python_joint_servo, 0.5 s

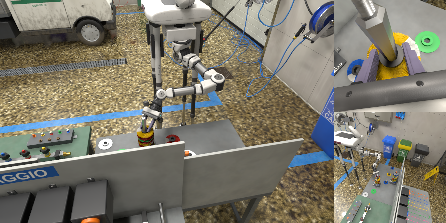R joints -29 82 97 121 -35 -57 118, 714 -342 217, 56 -55 -62, -70 -71 0, 42. Torso joints 669. Base. Camera 1588 -380 1079, -75 15 -65, 21 98 -2
arm.servo_j([-0.507, 1.426, 1.695, 2.104, -0.612, -0.987, 2.062])
arm.gripper.move(0.042)
torso.move(0.669)
base.move(0.000, 0.000, 0.000)

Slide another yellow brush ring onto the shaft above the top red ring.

arm.servo_j([-0.504, 1.424, 1.695, 2.103, -0.608, -0.993, 2.056])
arm.gripper.move(0.072)
